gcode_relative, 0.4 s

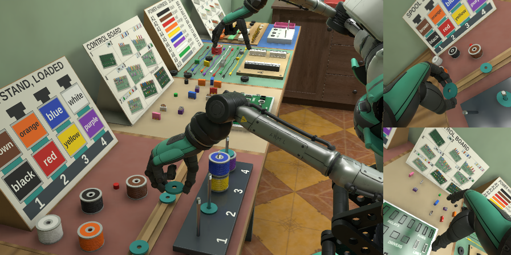R 553 -302 1027, -1 0 -100, 100 -1 -1, 96, tips 15 -12 123, 23 106 124, 6 106 125, -10 40 67, -21 39 60. L 515 411 942, 1 2 -100, -100 -1 -1, 33, tips 16 -20 124, 23 -68 126, 6 -68 125, -10 -40 60, -21 -39 54. Base. Camera 279 1048 1436, 26 -84 -47, -96 -30 0

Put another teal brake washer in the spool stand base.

T2 G91 G1 X-45.1 Y-5.1 Z8.1 A0.0 B0.0 C0.0 S17.5
T2 M100 (ring) 0.1 -0.8 -1.2
T2 M100 (little) -0.6 -1.1 -2.4
